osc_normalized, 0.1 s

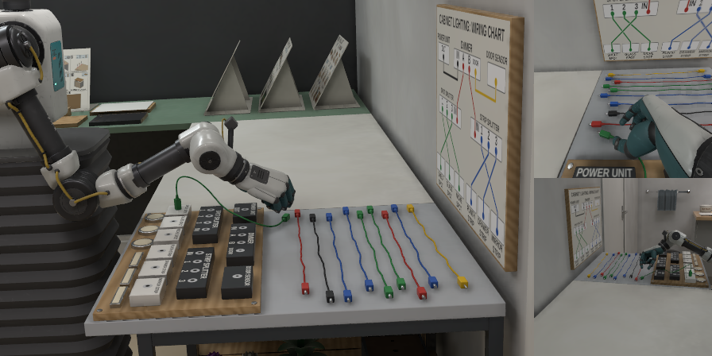R 573 -138 875, 17 59 -79, 96 -27 0, 12, tips 15 28 124, 16 66 126, 7 43 74, -10 41 66, -22 39 60. Base. Camera 602 -1778 1363, -3 97 -25, 100 2 -6

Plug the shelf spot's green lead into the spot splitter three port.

[0.005, 0.025, -0.021, 0.000, 0.000, 0.000, 0.76, 0.000, 0.000, 0.000, 0.000, 0.000, 0.000, 0.000, 0.000, 0.000, 0.000, 0.000, 0.000, 0.000, 0.000, 0.000, 0.000, 0.000, 0.000]
